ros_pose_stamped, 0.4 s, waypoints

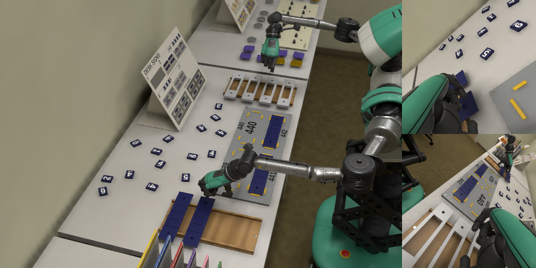R 545 -252 909, -2 -1 -100, -11 99 -1, 30, tips 16 16 107, 16 77 107, 6 44 74, -10 40 66, -21 39 60. L 588 501 823, 0 -1 -100, -100 -1 0, 27, tips 16 -17 107, 16 -76 108, 6 -43 74, -10 -40 66, -22 -39 59. Base. Camera 275 1651 2023, 24 -75 -62, -95 -30 0
right_pose: {position: {x: 0.5445, y: -0.2522, z: 0.9086}, orientation: {x: 0.055, y: -0.998, z: 0.006, w: 0.008}}
right_gripper: {position: 0.0297}
right_thumb: {thumb_x: 0.0158, thumb_y: 0.0159, thumb_z: 0.1069}
right_index: {index_x: 0.0160, index_y: 0.0774, index_z: 0.1072}
right_middle: {middle_x: 0.0061, middle_y: 0.0438, middle_z: 0.0743}
right_ring: {ring_x: -0.0097, ring_y: 0.0400, ring_z: 0.0661}
right_little: {little_x: -0.0208, little_y: 0.0391, little_z: 0.0595}
left_pose: {position: {x: 0.5881, y: 0.5013, z: 0.8226}, orientation: {x: 0.711, y: -0.703, z: 0.002, w: 0.002}}
left_gripper: {position: 0.0275}
left_thumb: {thumb_x: 0.0159, thumb_y: -0.0174, thumb_z: 0.1067}
left_index: {index_x: 0.0160, index_y: -0.0763, index_z: 0.1078}
left_middle: {middle_x: 0.0062, middle_y: -0.0434, middle_z: 0.0741}
left_ring: {ring_x: -0.0102, ring_y: -0.0404, ring_z: 0.0661}
left_little: {little_x: -0.0218, little_y: -0.0393, little_z: 0.0592}
base: {forward: 0.0000, left: 0.0000, turn_left: 0.000}

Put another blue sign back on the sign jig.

right_pose: {position: {x: 0.5446, y: -0.2523, z: 0.9084}, orientation: {x: 0.054, y: -0.998, z: 0.008, w: 0.007}}
right_gripper: {position: 0.0296}
right_thumb: {thumb_x: 0.0157, thumb_y: 0.0156, thumb_z: 0.1067}
right_index: {index_x: 0.0158, index_y: 0.0775, index_z: 0.1072}
right_middle: {middle_x: 0.0061, middle_y: 0.0439, middle_z: 0.0743}
right_little: {little_x: -0.0205, little_y: 0.0392, little_z: 0.0597}
left_pose: {position: {x: 0.6093, y: 0.5933, z: 0.8147}, orientation: {x: 0.711, y: -0.703, z: -0.003, w: -0.004}}
left_gripper: {position: 0.0273}
left_thumb: {thumb_x: 0.0168, thumb_y: -0.0172, thumb_z: 0.1068}
left_index: {index_x: 0.0166, index_y: -0.0761, index_z: 0.1079}
left_middle: {middle_x: 0.0062, middle_y: -0.0434, middle_z: 0.0742}
left_ring: {ring_x: -0.0102, ring_y: -0.0407, ring_z: 0.0654}
left_little: {little_x: -0.0213, little_y: -0.0385, little_z: 0.0585}
